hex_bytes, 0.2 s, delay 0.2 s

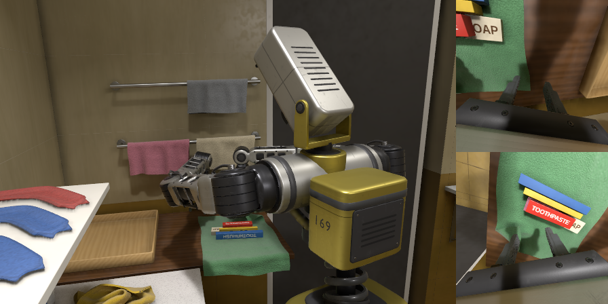R 42 491 1159, 0 100 0, -78 0 -62, 54. L -133 504 1194, -14 98 13, -98 -16 13, 48. Base. Camera 571, -1 23 97, 100 3 0

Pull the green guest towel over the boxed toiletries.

7EF7AA80B7FF80198B7947B07D98207DC7BE645864800800800
